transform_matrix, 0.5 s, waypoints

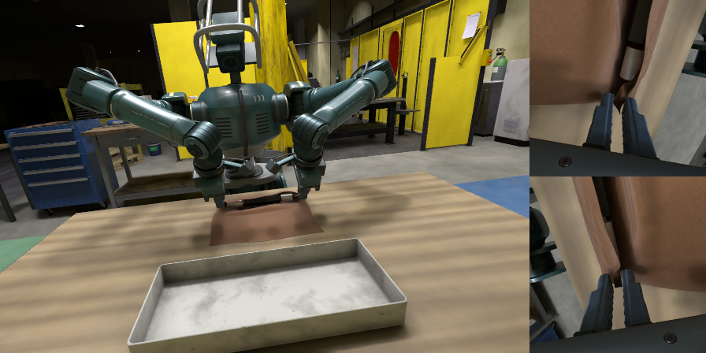R 355 -105 894, -49 5 -87, 87 -7 -49, 12. L 379 115 892, -50 5 -87, -86 9 50, 12. Base. Camera 1004 -79 1172, -93 14 -33, 18 98 -9
right matrix: 0.086 0.868 -0.490 0.355 0.996 -0.072 0.047 -0.105 0.005 -0.492 -0.871 0.894; gripper: 0.012
left matrix: -0.101 -0.862 -0.497 0.379 -0.995 0.089 0.048 0.115 0.003 0.499 -0.866 0.892; gripper: 0.012
base: 0.000 0.000 0.000

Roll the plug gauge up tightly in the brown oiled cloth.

right matrix: -0.076 0.914 -0.398 0.355 0.996 0.085 0.004 -0.094 0.037 -0.397 -0.917 0.912; gripper: 0.039
left matrix: -0.102 -0.926 -0.364 0.379 -0.995 0.096 0.034 0.138 0.004 0.365 -0.931 0.925; gripper: 0.025
